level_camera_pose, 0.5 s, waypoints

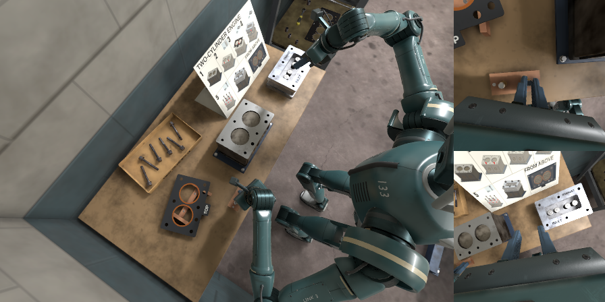R 252 612 531, -31 91 26, 66 1 75, 34. L 58 863 122, -21 94 25, 74 -2 67, 11. Base. Camera 898, -1 95 32, 100 1 0
R563653383469591526566501575034 L514716281479594525574498567011 B500500500

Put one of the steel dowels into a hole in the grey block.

L522698291481594527580499560000
